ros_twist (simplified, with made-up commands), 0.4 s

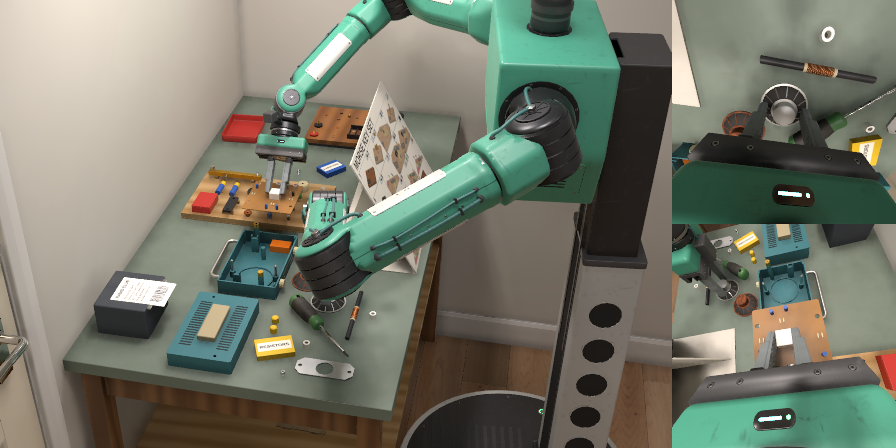R 597 -161 131, 7 70 -71, 99 -11 0, 23. L 451 72 30, 0 0 -100, 12 99 0, 48. Base. Camera 278 1639 1245, 8 -83 -55, -100 -10 0

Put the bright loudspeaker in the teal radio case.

right_twist: {linear: {x: 0.000, y: 0.000, z: 0.000}, angular: {x: 0.00, y: 0.00, z: 0.00}}
right_gripper: {position: 0.000}
left_twist: {linear: {x: 0.000, y: 0.000, z: 0.000}, angular: {x: 0.00, y: -0.01, z: 0.00}}
left_gripper: {position: 0.008}
cmd_vel: {linear: {x: 0.000, y: 0.000}, angular: {z: 0.000}}
